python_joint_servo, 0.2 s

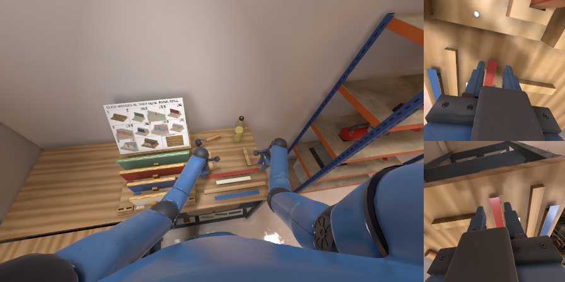R joints 26 19 64 8 -87 63, 497 -380 51, 0 16 -99, -100 0 0, 36. L joints -29 22 59 0 -81 120, 499 -17 49, 0 0 -100, 100 1 0, 36. Torso joints 829. Base. Camera 103 -11 933, 58 -9 -81, -15 -99 0
right.servo_j([0.448, 0.328, 1.112, 0.146, -1.511, 1.104])
right.gripper.move(0.036)
left.servo_j([-0.507, 0.387, 1.025, 0.000, -1.414, 2.086])
left.gripper.move(0.036)
torso.move(0.829)
base.move(0.000, 0.000, 0.000)

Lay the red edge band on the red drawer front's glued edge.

right.servo_j([0.444, 0.332, 1.107, 0.140, -1.511, 1.108])
left.servo_j([-0.506, 0.388, 1.021, 0.000, -1.410, 2.084])
